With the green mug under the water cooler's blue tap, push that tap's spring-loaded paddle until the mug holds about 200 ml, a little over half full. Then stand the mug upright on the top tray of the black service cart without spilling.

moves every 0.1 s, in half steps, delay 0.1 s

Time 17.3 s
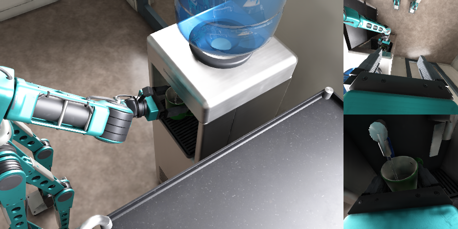C556 R511738425589525539540501408079e469669357 L446627429500600500448500585094e401585486

hold
hold
hold
hold
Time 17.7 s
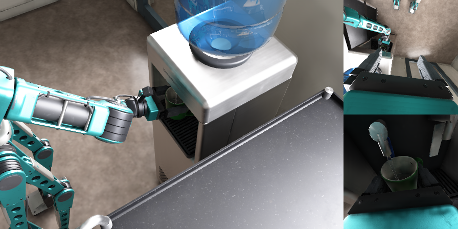C556 R511738425589525539540501408079e469669357 L446627429500600500448500585094e401585486

hold
hold
hold
hold
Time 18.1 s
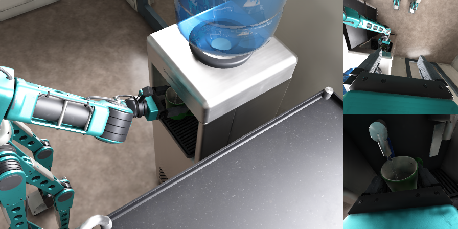C556 R511738425589525539540501408079e469669357 L446627429500600500448500585094e401585486

hold
hold
hold
hold
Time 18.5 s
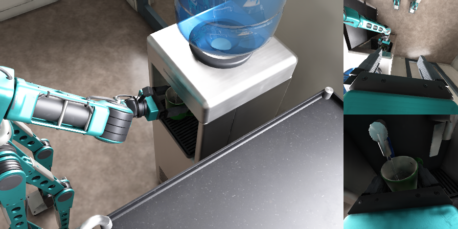C556 R511738425589525539540501408079e469669357 L446627429500600500448500585094e401585486

hold
hold
hold
hold
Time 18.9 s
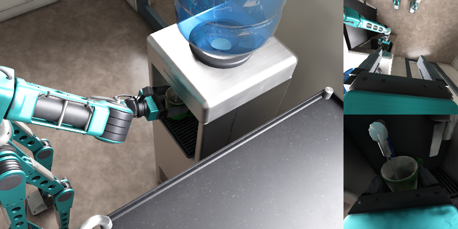C556 R511738425589525539540501408079e469669357 L446627429500600500448500585094e401585486

hold
hold
hold
hold
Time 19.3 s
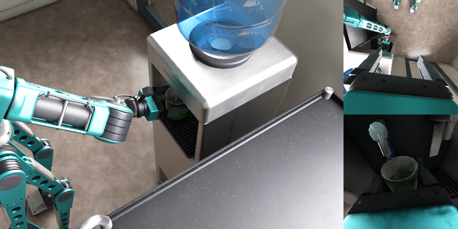C556 R511738425589525539540501408079e469669357 L446627429500600500448500585094e401585486

hold
hold
hold
hold
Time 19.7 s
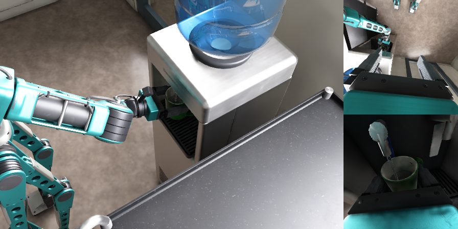C556 R511738425589525539540501408079e469669357 L446627429500600500448500585094e401585486

hold
hold
hold
hold
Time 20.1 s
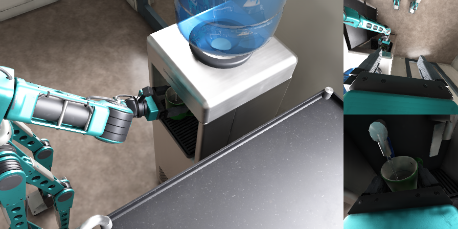C556 R511738425589525539540501408079e469669357 L446627429500600500448500585094e401585486

hold
hold
hold
hold
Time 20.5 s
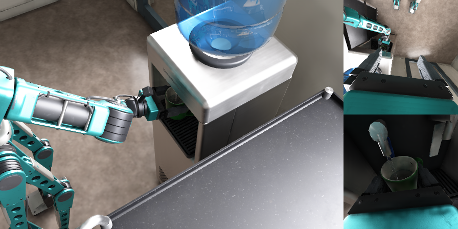C556 R511738425589525539540501408079e469669357 L446627429500600500448500585094e401585486

hold
hold
hold
hold
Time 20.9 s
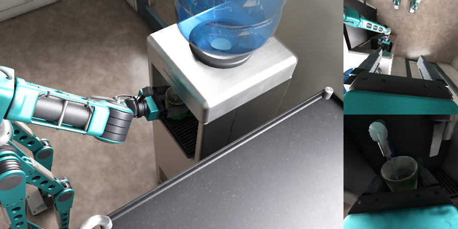C556 R511738425589525539540501408079e469669357 L446627429500600500448500585094e401585486

hold
hold
hold
hold
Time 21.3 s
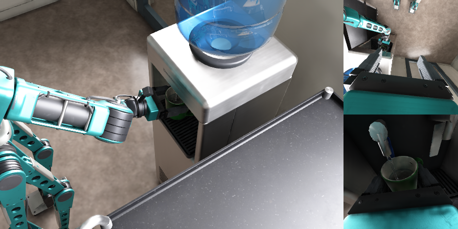C556 R511738425589525539540501408079e469669357 L446627429500600500448500585094e401585486

hold
hold
hold
R498498500
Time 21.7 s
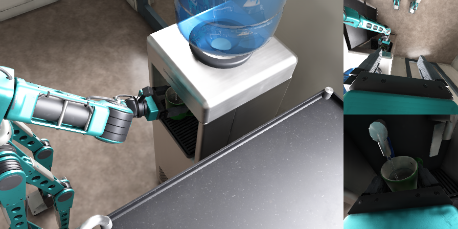C556 R511738425589525539540501408079e469669357 L446627429500600500448500585094e401585486

R493498495
R486498493
R483498489
R481498488
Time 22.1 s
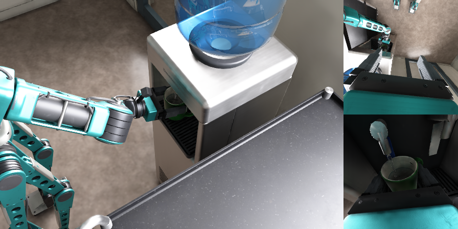C556 R509738424589525539540501408079e469669356 L446627429500600500448500585094e401585486

R486498491
R493498495
R496498499
hold
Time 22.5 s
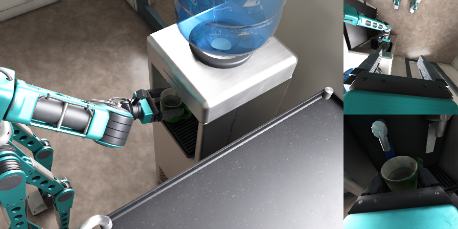C556 R507738423589525539540501408079e469669355 L446627429500600500448500585094e401585486

hold
hold
R493498495e503496503
R483496489
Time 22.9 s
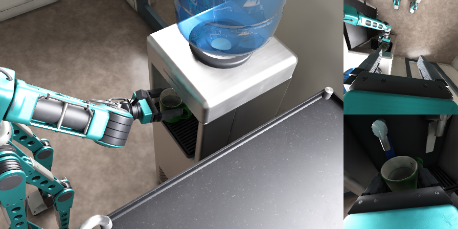C556 R506739422589525539540501408079e469669355 L446627429500600500448500585094e401585486

R471494482500502500500
R463496473500504500500
R455492465500504498500
R450484458500506498500
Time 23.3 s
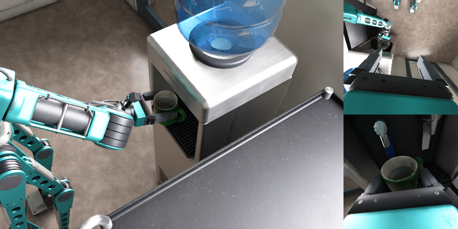C556 R499738418589525537538501408079e469669351 L446627429500600500448500585094e401585486

R451470445500508500500
R457454434500510500500
R476434429500512498500e515480435
R496416433500514498500e518470431
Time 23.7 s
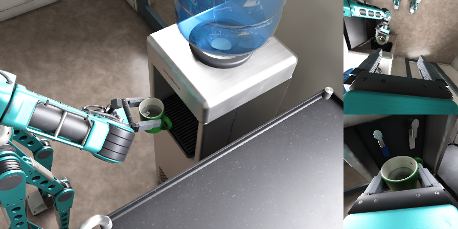C556 R489730405591526531532500405079e471667340 L446627429500600500448500585094e401585486

R512406440500512498500e523456436
R519404445502510498500e523446438
R525404443502510498500e519442437
R530406440500510498500e512438434
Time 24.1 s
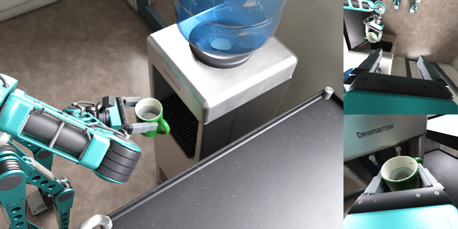C556 R491710391594526523524500403079e476656325 L446627429500600500447500585094e401585486

R536414439500510498500e505434427
R543420433502510498500e493432422
R550432428502510498500
R555444423500510498500
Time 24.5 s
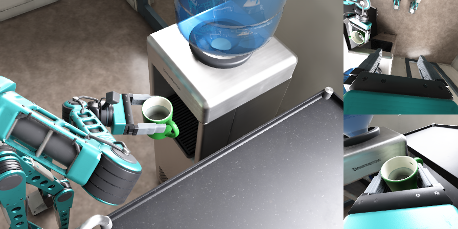C556 R501690374595526515515500401079e474640307 L446627429500600500448500585094e401585486

R560458419500510498500
R566470418500508498500
R572482419500508498500
R577490422500508500500
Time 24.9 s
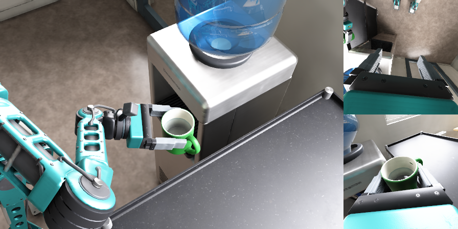C556 R516684356596526509509500400079e463629290 L446627429500600500448500585094e401585486

R583496431500506500500
R587500438500506498500
R587508448500506498500
R586516461500504500500
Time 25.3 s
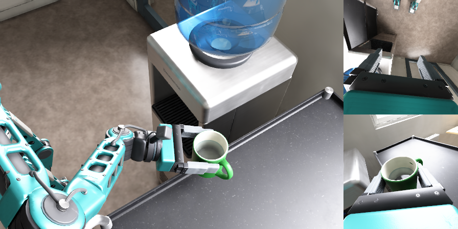C556 R532684343597526505505500400079e459626286 L446627429500600500447500585094e401585486

R572528474500504500500
R554536484
R535542492e529514529
R518542496e527514529
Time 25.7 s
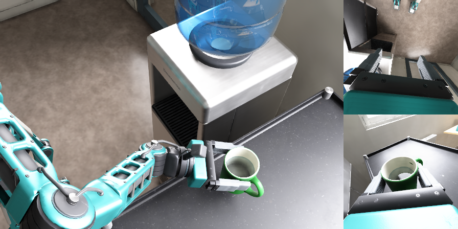C556 R547691337597526503503500400079e464629291 L446627429500600500448500585094e401585486

R508532500
R500524502
R498510502
hold
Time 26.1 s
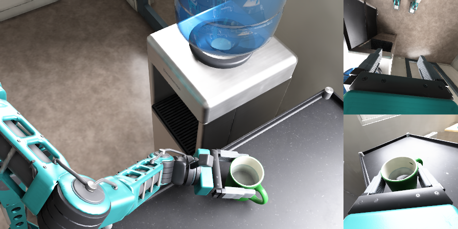C556 R549698337597526503503500400079e467631294 L446627429500600500448500585094e401585486

hold
hold
hold
hold
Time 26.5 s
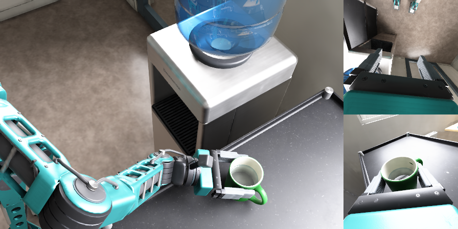C556 R549698337597526503503500400079e466631294 L446627429500600500448500585094e401585486

hold
hold
hold
R500500500
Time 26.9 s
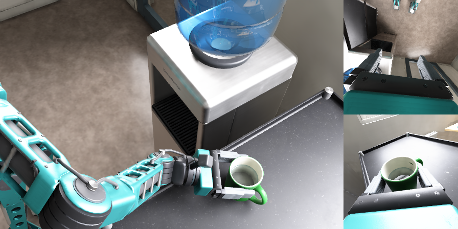C556 R549698337597526503503500400079e466631294 L446627429500600500448500585094e401585486

R500502500
R498504500
R498506500
R500498500500500500500
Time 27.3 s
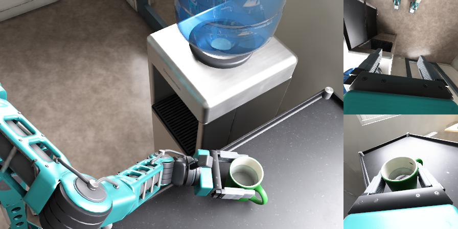C556 R549698337597525502503500400079e467631294 L446627429500600500448500585094e401585486

hold
hold
hold
hold
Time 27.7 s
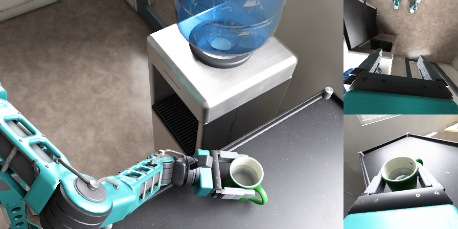C556 R549698337597525503503500400079e467631294 L446627429500600500448500585094e401585486

hold
R498498500500500500515
R498500500498500502500
hold
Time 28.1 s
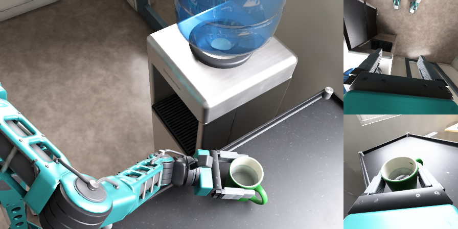C556 R549698337597525503503500400086e467631294 L446627429500600500448500585094e401585486

R500502500
hold
R488498501
R469492501
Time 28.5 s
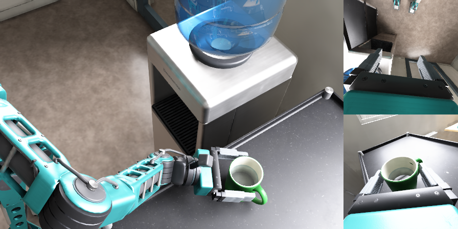C556 R548698337596526502503500400094e466631293 L446627429500600500448500585094e401585486

R446480497
R425470496
R419460495
R423450496
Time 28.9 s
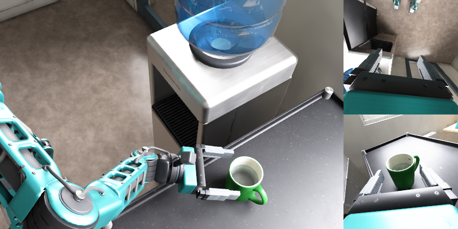C556 R535693337596526502503500400094e459627286 L446627429500600500447500585094e401585486

R438450499
R457458499
R477472499
R492488500
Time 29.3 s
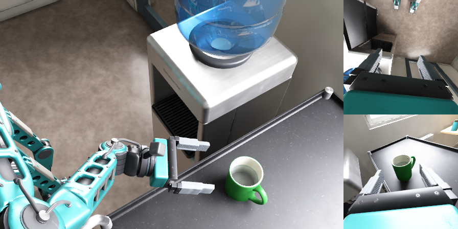C556 R522683336596526502503500400094e451623280 L446627429500600500447500585094e401585486

hold
hold
hold
hold
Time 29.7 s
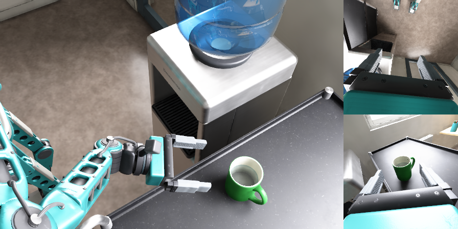C556 R522682336596526502503500400094e451623280 L446627429500600500448500585094e401585486

R500502500
R502504500
hold
R500500500
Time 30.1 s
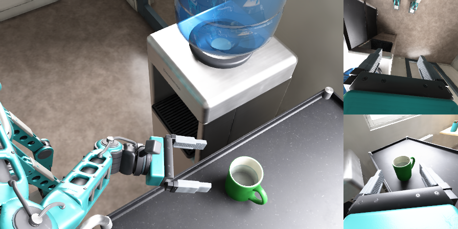C556 R522683336596526502503500400094e451623280 L446627429500600500448500585094e401585486

hold
hold
hold
hold
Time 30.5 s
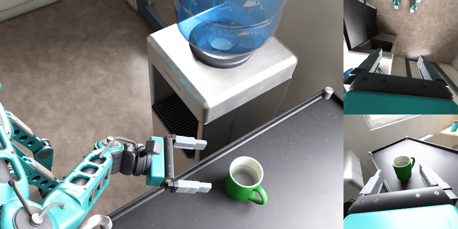C556 R522683336596526502503500400094e451623280 L446627429500600500448500585094e401585486

hold
hold
hold
hold
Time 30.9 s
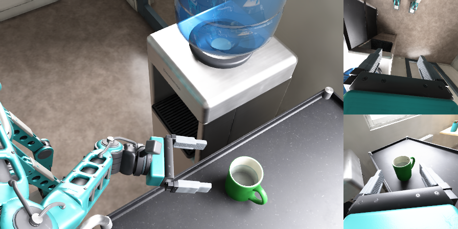C556 R522683336596526502503500400094e451623280 L446627429500600500448500585094e401585486

hold
hold
hold
hold
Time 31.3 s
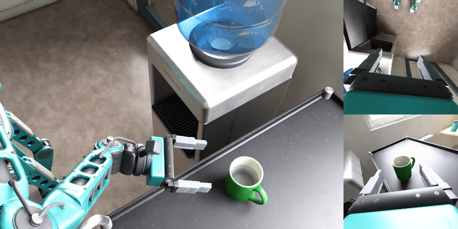C556 R522683336596526502503500400094e451623280 L446627429500600500448500585094e401585486

hold
hold
hold
hold
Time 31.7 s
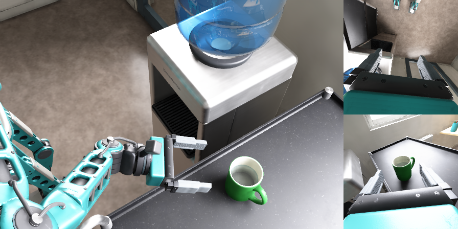C556 R522683336596526502503500400094e451623280 L446627429500600500448500585094e401585486

done
